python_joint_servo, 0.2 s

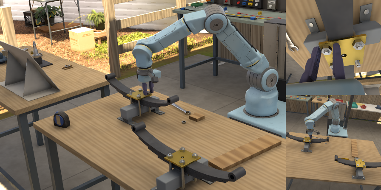R joints 11 35 -30 88 0 72 24, 534 -277 123, 1 0 -100, 100 0 1, 25. Torso joints 474. Camera 1645 1115 824, -57 -73 -37, -77 64 -7
arm.servo_j([0.191, 0.617, -0.531, 1.542, -0.001, 1.257, 0.417])
arm.gripper.move(0.025)
torso.move(0.474)

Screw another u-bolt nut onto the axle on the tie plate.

arm.servo_j([0.272, 0.583, -0.387, 1.558, -0.086, 1.229, 0.007])
